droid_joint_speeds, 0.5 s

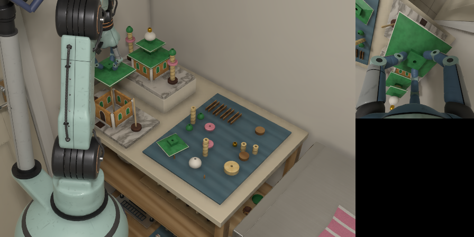R joints -44 9 102 -6 64 -48, 321 302 257, 0 0 -100, -8 100 0, 40, tips 0 -26 146, 25 15 146, -25 14 147. Torso joints 279. Base. Camera -419 -787 1180, 52 53 -67, 71 -70 0

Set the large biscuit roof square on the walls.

[-0.02, 0.01, 0.01, 0.00, -0.03, 0.03, 0.82, 0.000, 0.000, 0.000, 0.000, 0.000, 0.000, 0.000, 0.000, 0.000, 0.000, 0.000, 0.000, 0.000]
